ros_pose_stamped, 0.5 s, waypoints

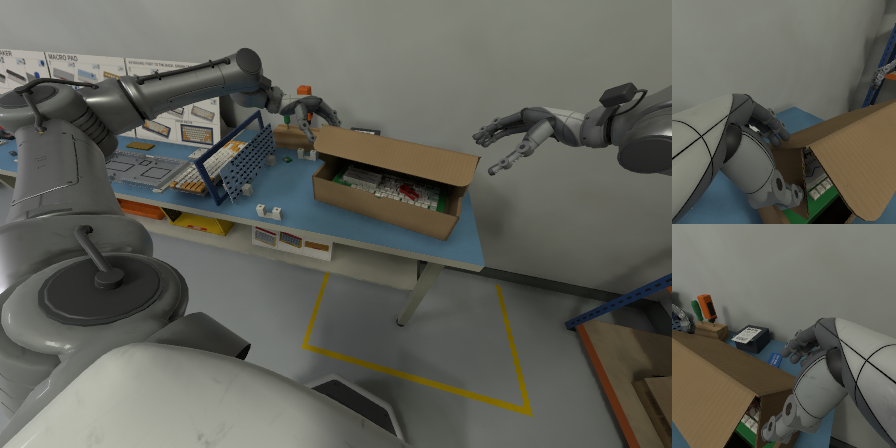R 674 -59 225, -12 63 -77, 93 34 13, 88, tips 10 -2 134, 25 103 135, 7 103 135, -11 104 131. L 660 331 182, -8 -69 -72, -94 30 -17, 61, tips 12 -11 134, 25 -88 136, 7 -89 136, -12 -91 131. Base. Camera 126 36 480, 60 30 -74, 45 -89 0
right_pose: {position: {x: 0.6743, y: -0.0587, z: 0.2250}, orientation: {x: -0.521, y: -0.782, z: -0.244, w: 0.239}}
right_gripper: {position: 0.0882}
right_thumb: {thumb_x: 0.0100, thumb_y: -0.0017, thumb_z: 0.1340}
right_index: {index_x: 0.0250, index_y: 0.1026, index_z: 0.1353}
right_middle: {middle_x: 0.0066, middle_y: 0.1029, middle_z: 0.1355}
right_ring: {ring_x: -0.0113, ring_y: 0.1039, ring_z: 0.1313}
left_pose: {position: {x: 0.6596, y: 0.3306, z: 0.1825}, orientation: {x: 0.523, y: -0.766, z: 0.280, w: 0.245}}
left_gripper: {position: 0.0610}
left_thumb: {thumb_x: 0.0121, thumb_y: -0.0113, thumb_z: 0.1340}
left_index: {index_x: 0.0247, index_y: -0.0879, index_z: 0.1357}
left_middle: {middle_x: 0.0070, middle_y: -0.0891, middle_z: 0.1356}
left_ring: {ring_x: -0.0115, ring_y: -0.0906, ring_z: 0.1311}
base: {forward: 0.0000, left: 0.0000, turn_left: 0.000}

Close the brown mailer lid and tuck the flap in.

right_pose: {position: {x: 0.6599, y: -0.0313, z: 0.2796}, orientation: {x: -0.609, y: -0.768, z: -0.124, w: 0.152}}
right_gripper: {position: 0.0885}
right_thumb: {thumb_x: 0.0104, thumb_y: -0.0015, thumb_z: 0.1341}
right_index: {index_x: 0.0249, index_y: 0.1029, index_z: 0.1353}
right_middle: {middle_x: 0.0066, middle_y: 0.1033, middle_z: 0.1354}
right_ring: {ring_x: -0.0113, ring_y: 0.1043, ring_z: 0.1312}
left_pose: {position: {x: 0.6592, y: 0.3300, z: 0.1802}, orientation: {x: 0.525, y: -0.766, z: 0.278, w: 0.248}}
left_gripper: {position: 0.0579}
left_thumb: {thumb_x: 0.0119, thumb_y: -0.0136, thumb_z: 0.1340}
left_index: {index_x: 0.0242, index_y: -0.0869, index_z: 0.1357}
left_middle: {middle_x: 0.0065, middle_y: -0.0862, middle_z: 0.1356}
left_ring: {ring_x: -0.0118, ring_y: -0.0898, ring_z: 0.1312}
base: {forward: 0.0000, left: -0.0001, turn_left: 0.000}
